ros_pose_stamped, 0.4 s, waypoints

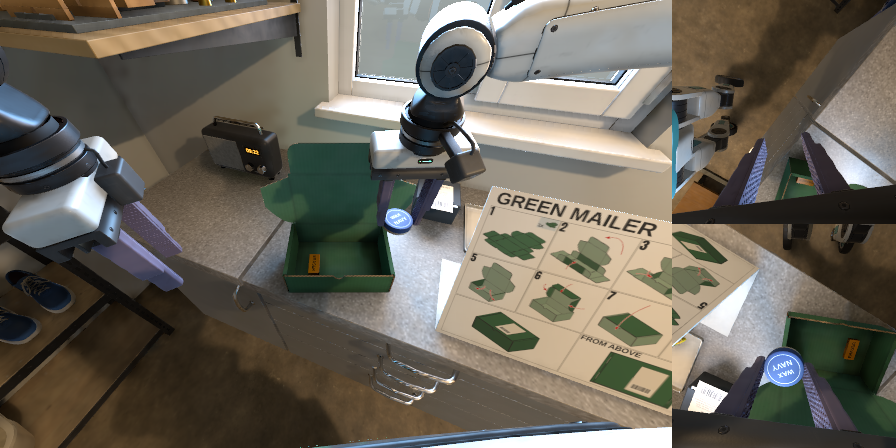R 442 -146 197, 15 -4 -99, 8 100 -3, 54. L 357 219 215, 5 -7 -100, 94 34 3, 50. Base. Head -5 47. Camera 149 -7 502, 68 -6 -73, -8 -100 0
right_pose: {position: {x: 0.4418, y: -0.1463, z: 0.1968}, orientation: {x: 0.037, y: 0.996, z: -0.016, w: 0.075}}
right_gripper: {position: 0.0539}
left_pose: {position: {x: 0.3575, y: 0.2187, z: 0.2146}, orientation: {x: 0.573, y: 0.819, z: -0.013, w: 0.041}}
left_gripper: {position: 0.0500}
base: {forward: 0.0000, left: 0.0000, turn_left: 0.000}
head: {pan: -0.082, tilt: 0.819}

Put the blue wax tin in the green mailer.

right_pose: {position: {x: 0.4638, y: -0.0498, z: 0.1127}, orientation: {x: 0.034, y: 0.997, z: -0.004, w: 0.073}}
right_gripper: {position: 0.0442}
left_pose: {position: {x: 0.3577, y: 0.2189, z: 0.2145}, orientation: {x: 0.573, y: 0.819, z: -0.013, w: 0.041}}
base: {forward: 0.0001, left: 0.0000, turn_left: 0.000}
